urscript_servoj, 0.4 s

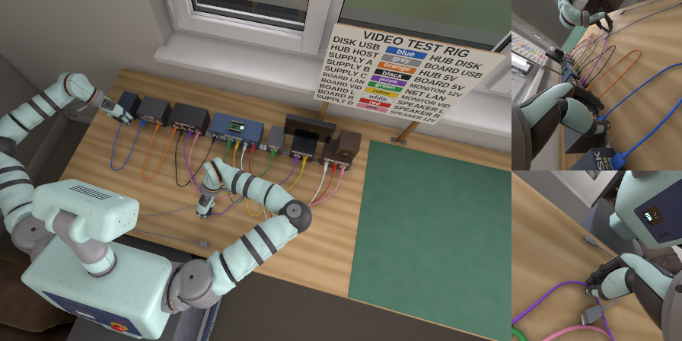R joints 99 68 -82 123 -81 90 62, 370 -140 773, 0 0 -100, -94 35 0, 0, tips 13 32 105, 20 44 105, 5 45 106. L joints 99 78 -75 83 -72 82 85, 602 263 849, 6 0 -100, 0 100 0, 20, tips 13 -23 104, 20 -56 105, 5 -56 105. Torso joints 91. Base. Camera 171 -383 1792, 36 11 -93, 27 -96 -1
servoj([1.7209, 1.1891, -1.4233, 2.1462, -1.4152, 1.5682, 1.0831]) # right
rq_move(255) # right
set_thumb([0.013, 0.032, 0.105]) # right
set_index([0.020, 0.044, 0.105]) # right
set_middle([0.005, 0.045, 0.106]) # right
servoj([1.7261, 1.3696, -1.3051, 1.4440, -1.2520, 1.4395, 1.4877]) # left
rq_move(192) # left
set_thumb([0.013, -0.023, 0.104]) # left
set_index([0.020, -0.056, 0.105]) # left
set_middle([0.005, -0.056, 0.105]) # left
set_torso([0.091])
set_base([0.000, 0.000, 0.0000])

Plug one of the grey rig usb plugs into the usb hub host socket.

servoj([1.7356, 1.1970, -1.4097, 2.1516, -1.3988, 1.5847, 1.0849]) # right
set_thumb([0.014, 0.045, 0.101]) # right
set_index([0.019, 0.039, 0.104]) # right
set_middle([0.004, 0.038, 0.103]) # right
servoj([1.7265, 1.3707, -1.3048, 1.4453, -1.2518, 1.4395, 1.4881]) # left
rq_move(190) # left
set_thumb([0.013, -0.024, 0.105]) # left
set_index([0.020, -0.055, 0.105]) # left
set_base([0.000, 0.000, 0.0002])
